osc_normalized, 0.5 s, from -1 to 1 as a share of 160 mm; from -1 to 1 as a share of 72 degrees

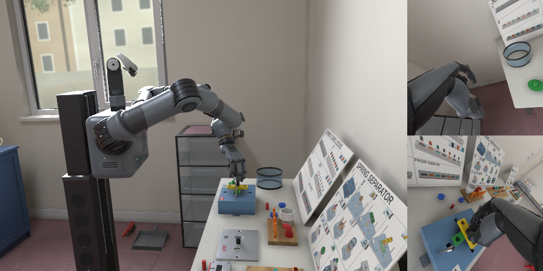R 521 -40 120, 0 -2 -100, 39 -92 1, 20, tips 17 28 123, 25 64 125, 6 65 125, -13 40 61. L 462 332 214, 1 1 -100, -96 -28 -1, 23, tips 18 -19 108, 26 -73 109, 6 -44 75, -13 -40 66. Base. Camera 479 -1294 573, -7 97 -22, 100 6 -5

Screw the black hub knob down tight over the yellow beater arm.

[-0.005, -0.009, -0.001, -0.004, -0.005, -0.780, 0.89, 0.000, 0.000, 0.000, 0.000, 0.000, 0.000, 0.000, 0.000, 0.000, 0.000, 0.007, -0.015, 0.000, 0.000, 0.000, 0.000, 0.000, 0.000, 0.52, 0.000, 0.000, 0.000, 0.000, 0.000, 0.000, 0.000, 0.000, 0.000, 0.000, 0.000, 0.000, 0.000, 0.000, 0.000]
